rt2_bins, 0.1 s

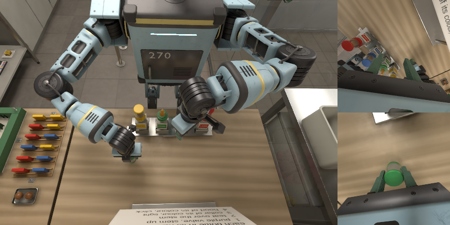R 460 -182 51, 0 0 -100, 0 100 0, 43. L 441 40 301, 0 1 -100, 65 -76 -1, 56. Base. Camera 678 -50 863, -48 5 -88, 2 100 4

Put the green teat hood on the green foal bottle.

0 125 130 143 128 128 128 176 128 128 128 128 128 128 124 128 128 128
